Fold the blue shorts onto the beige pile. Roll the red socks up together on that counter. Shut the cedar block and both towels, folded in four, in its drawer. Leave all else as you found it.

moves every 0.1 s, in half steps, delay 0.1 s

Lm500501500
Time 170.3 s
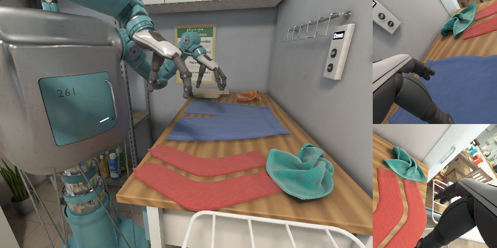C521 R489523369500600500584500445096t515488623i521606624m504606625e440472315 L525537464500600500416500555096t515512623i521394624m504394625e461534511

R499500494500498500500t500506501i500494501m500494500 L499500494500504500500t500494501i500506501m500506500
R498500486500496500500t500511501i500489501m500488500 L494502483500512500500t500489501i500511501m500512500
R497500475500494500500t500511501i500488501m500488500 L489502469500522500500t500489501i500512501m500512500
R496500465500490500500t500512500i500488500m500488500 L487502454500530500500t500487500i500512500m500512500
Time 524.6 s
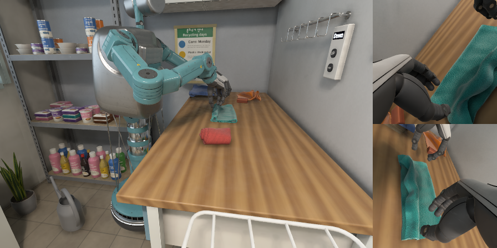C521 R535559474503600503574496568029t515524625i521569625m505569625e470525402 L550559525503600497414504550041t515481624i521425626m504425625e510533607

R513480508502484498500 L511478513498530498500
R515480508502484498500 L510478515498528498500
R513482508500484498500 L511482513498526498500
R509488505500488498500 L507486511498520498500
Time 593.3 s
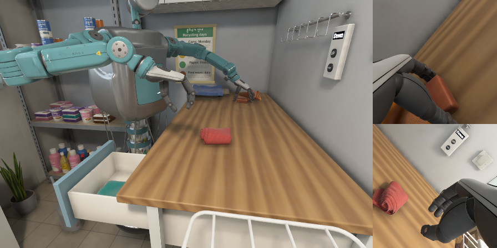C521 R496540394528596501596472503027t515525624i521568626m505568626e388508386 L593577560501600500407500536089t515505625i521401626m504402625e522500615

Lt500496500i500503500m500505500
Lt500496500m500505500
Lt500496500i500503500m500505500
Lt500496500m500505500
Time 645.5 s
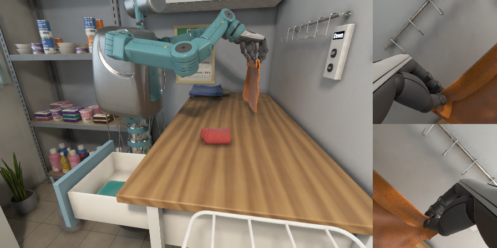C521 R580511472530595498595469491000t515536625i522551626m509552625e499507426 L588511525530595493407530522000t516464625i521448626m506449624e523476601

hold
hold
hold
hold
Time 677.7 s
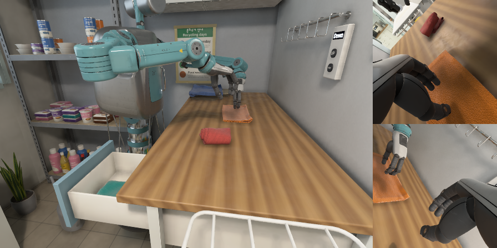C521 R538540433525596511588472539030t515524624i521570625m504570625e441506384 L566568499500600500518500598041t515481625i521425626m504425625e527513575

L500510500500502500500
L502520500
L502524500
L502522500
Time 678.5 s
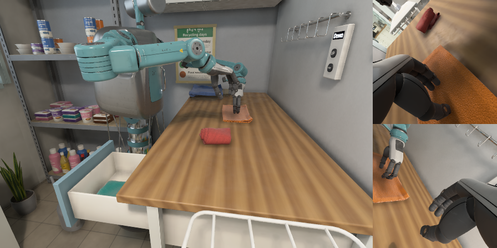C521 R538540433525596511588472539030t515524624i521570625m504570625e442506384 L566576499500600500519500598041t515481625i521425626m504425625e526516573

hold
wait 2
L500504500
L500506500
L500508500
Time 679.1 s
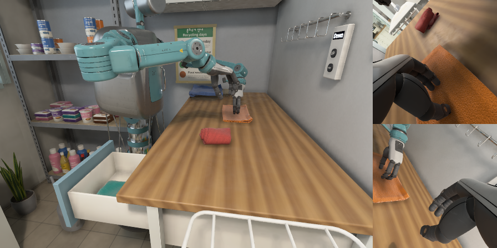C521 R538540433525596511588472539030t515524624i521570625m504570625e442506384 L566576499500600500519500598041t515481625i521425626m504425625e526517573

L500506500
L500506500
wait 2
Lt500497500i500504500m500503500
L500506502t500495500i500506500m500505500
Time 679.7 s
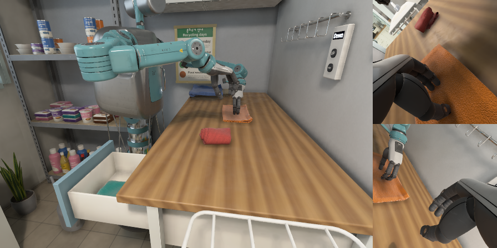C521 R538540433525596511588472539030t515524624i521570625m504570625e442506384 L566577499500600500519500598040t515481625i521426626m504426625e526517572

hold
L500506502t500495500i500506500m500505500
Lt500495500i500506500m500505500
Lt500495500i500507500m500505500
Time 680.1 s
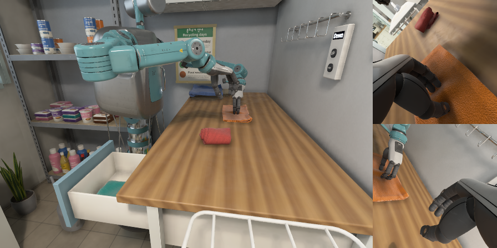C521 R538540433525596511588472539030t515524624i521570625m504570625e442506384 L566577499500600500519500598029t515476625i521432626m504432625e526517572

L500508502t500494500i500507500m500505500
Lt500494499i500507499m500505500
Lt500494499i500508499m500505500
Lt500494499i500507499m500505500
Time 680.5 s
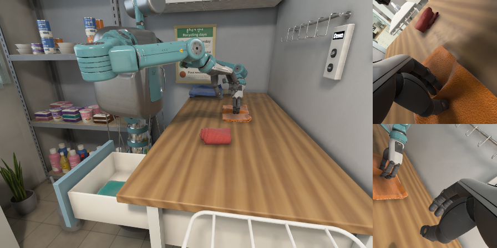C521 R538540433525596511588472539030t515524624i521570625m504570625e442506384 L566577499500600500519500598018t515471624i521439626m504438625e526517572

Li500506500m500505500
Lt500496500i500506500m500505500
Lt500495500i500506500m500505500
Li499508499m500505500
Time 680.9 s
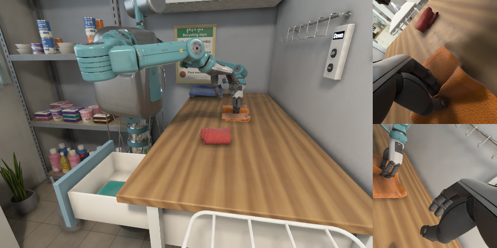C521 R538540433525596511588472539030t515524624i521570625m504570625e442506384 L566577499500600499519500598012t515470625i522444627m505443626e526517572

Lt500498500i499509499m500506500
Li499504498m500506499
Lt500498499i500502499m500507499
L500506504m500507499
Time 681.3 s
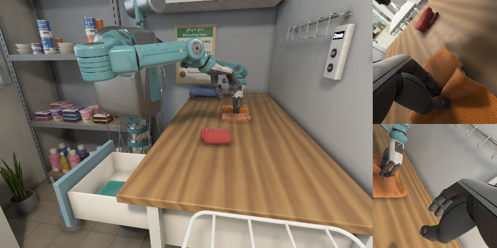C521 R538540433525596511588472539030t515524624i521570625m504570625e442506384 L566577498500600499519500598008t515471625i521449626m504448626e526517572

hold
L502508504t502482495i499511496m500504497
Lt503468489i498519491m500508494
Lt505459482i497525487m501511492
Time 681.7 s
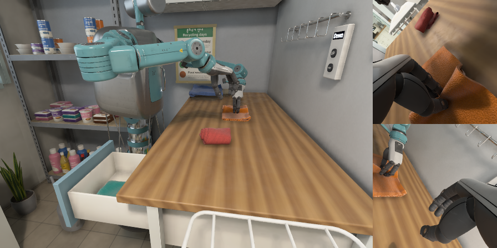C521 R538540433525596511588472539030t515524624i521570625m504570625e442506384 L566577499500600500519500598005t515470625i521451625m504450625e526517572

hold
hold
Lt504461482m501511494
Li496525486
Li496526486m501512494
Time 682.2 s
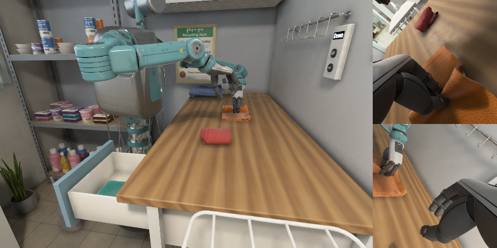C521 R538540433525596511588472539030t515524624i521570625m504570625e442506384 L566577499500600500519500598002t515468625i521451625m502451624e526517572

Lt505460481
hold
hold
L498508502
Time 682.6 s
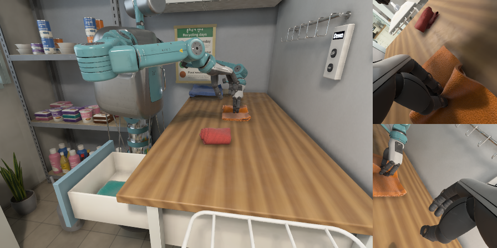C521 R538540433525596511588472539030t515524624i521570625m504570625e442506384 L566577499501600500519500598002t516468625i522451625m506451625e526517572

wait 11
L500498500
L498494500
L498488502m499512493
L498478502
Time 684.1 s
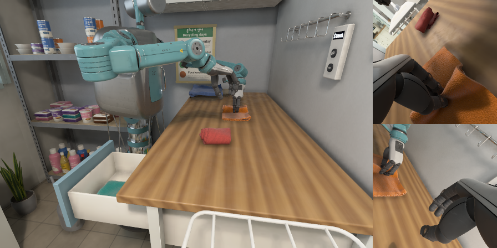C521 R538540433525596511588472539030t515524624i521570625m504570625e442506384 L566575499500600500519500598002t516468625i522451625m506451625e526516573

L500472500500498502500
L500472500
L500474500
L498474502
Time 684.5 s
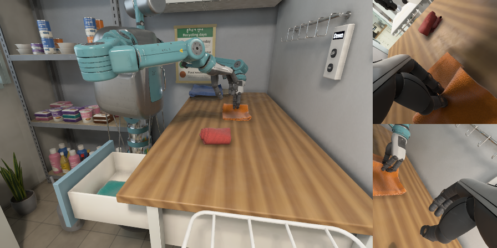C521 R538540433525596511588472539030t515524624i521570625m504570625e442506384 L566570499499600500518500598002t516468625i522451625m505451625e527514574

L498472500498500500500
L500472500498500502500
L500478500
L500486500
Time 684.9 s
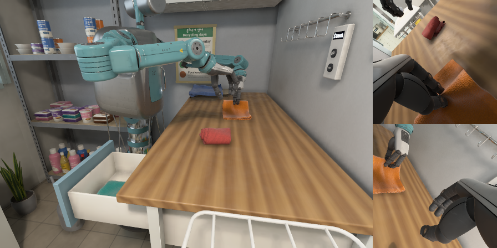C521 R538540433525596511588472539030t515524624i521570625m504570625e442506384 L565564499499600499519501598002t516468625i522451625m505451625e527512576

L500492500
hold
hold
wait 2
L500488500
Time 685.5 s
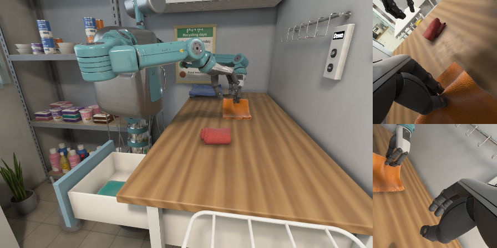C521 R538540433525596511588472539030t515524624i521570625m504570625e442506384 L565563499499600499519501598002t516468625i522451625m505451625e527511576

L500474500498498500500
L500458500496498500500
L500448500496498500500e504472515
L500444500496498500500
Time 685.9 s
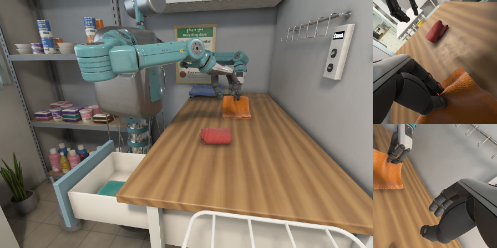C521 R538540433525596511588472539030t515524624i521570625m504570625e442506384 L565556499499600497518503598002t516468625i522451625m505451625e528508578

L500444500496498500500
L500450500496496502500
L500456500496496502500
L502466500496494500500
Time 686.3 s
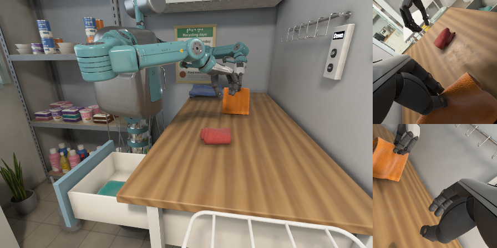C521 R538540433525596511588472539030t515524624i521570625m504570625e442506384 L565545499499600494515506599002t516468625i522451625m505451625e529503580

L502472498496492500500
L500478498496484500500
L500480496496478500500
L501482494496474498500
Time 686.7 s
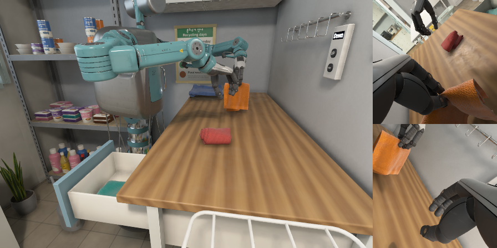C521 R538540433525596511588472539030t515524624i521570625m504570625e442506384 L566539498500600492506508599002t515468625i522451625m505451625e529501584

L501482492496474498500e500480522
L501482490496474500500
L503484490496474500500
L502486486496474498500
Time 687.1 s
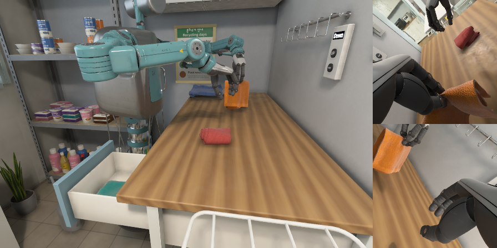C521 R538540433525596511588472539030t515524624i521570625m504570625e442506384 L566535496503599489485511598002t514468625i522451625m505451625e528497587

L502486484496474498500
L502484482494474497500
L502486482494474497500
L504486480496474498500
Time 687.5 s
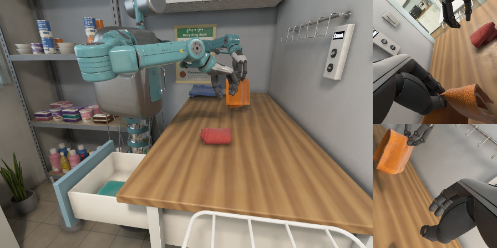C521 R538540433525596511588472539030t515524624i521570625m504570625e442506384 L567532493507599487469514594002t514468625i522451625m505450625e528494587

L504488478496474500500
L503488476496474500500
L503490476496472498500
L503492474496472498500
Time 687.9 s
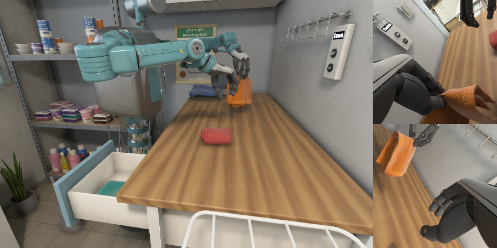C521 R538540433525596511588472539030t515524624i521570625m504570625e442506384 L568530488511598486451517586002t513468625i522451625m505450626e529491584

L503492472496474498500
L505492470496474498500e500486468
L505494470496474498500e500488462
L504494468494474499500e501494460
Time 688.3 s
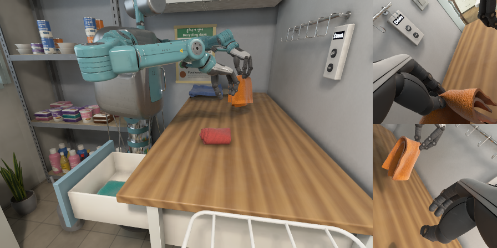C521 R538540433525596511588472539030t515524624i521570625m504570625e442506384 L569528482515598486436520574002t512468624i522451625m505450626e529489577

L506496466494474499500e499496458
L506496466496472498500
L504498466496474498500t508461482
L503500472498480498500
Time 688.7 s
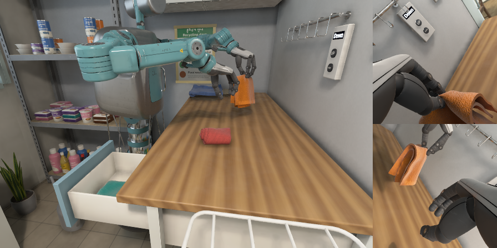C521 R538540433525596511588472539030t515524624i521570625m504570625e442506384 L570527475519597487423523559002t511467624i522452625m505449626e528488567

L504500480498486498500
L503500490498492498500
Lt509461482
L498500500
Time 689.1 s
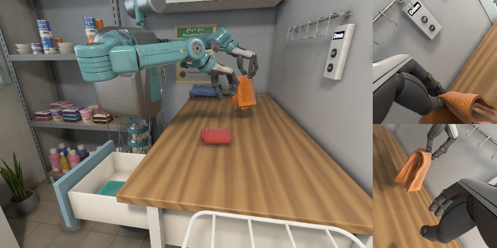C521 R538540433525596511588472539030t515524624i521570625m504570625e442506384 L571527472521597487418525552002t511467624i522452625m505449626e528488563

hold
hold
hold
hold
